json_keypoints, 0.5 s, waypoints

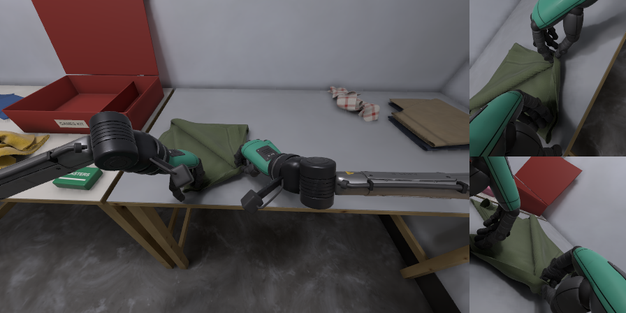R 534 -25 29, 36 21 -91, 79 45 42, 0, tips 15 48 120, 24 60 126, 5 59 126, -13 51 122, -28 53 109. L 472 113 21, -10 7 -99, -86 50 13, 34, tips 15 -23 125, 21 -72 126, 4 -71 125, -12 -71 122, -28 -73 109. Base. Head 0 27. Camera 227 0 382, 71 0 -71, 0 -100 0
{"right": {"points": [491.2, -50.8, 138.6, 526.0, -29.7, 25.3, 541.9, -20.7, 33.6], "thumb": [15.4, 47.6, 120.3], "index": [23.7, 59.6, 125.9], "middle": [4.9, 58.8, 126.4], "ring": [-12.7, 51.0, 121.6], "little": [-27.9, 52.6, 109.0]}, "left": {"points": [484.7, 103.9, 139.8, 449.4, 126.0, 24.2, 495.3, 99.2, 17.4], "thumb": [15.1, -22.9, 124.6], "index": [21.1, -72.0, 125.6], "middle": [3.8, -70.9, 125.1], "ring": [-12.3, -70.8, 121.6], "little": [-27.7, -73.0, 109.2]}, "base": [0.0, 0.0, 0.000], "head": [-0.001, 0.472]}

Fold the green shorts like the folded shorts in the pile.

{"right": {"points": [491.1, -49.5, 138.0, 526.1, -28.7, 24.7, 542.0, -19.8, 33.0], "thumb": [21.0, 77.3, 101.3], "index": [19.3, 34.5, 114.4], "middle": [5.1, 42.9, 118.5], "ring": [-12.7, 52.0, 121.6], "little": [-27.8, 53.5, 109.0]}, "left": {"points": [477.5, 103.7, 137.7, 442.4, 125.4, 22.2, 486.3, 99.8, 15.4], "thumb": [15.0, -23.1, 124.6], "index": [21.1, -68.6, 124.9], "middle": [3.8, -69.9, 125.1], "ring": [-12.1, -70.4, 121.6]}, "base": [-0.8, 0.0, 0.000], "head": [-0.013, 0.472]}
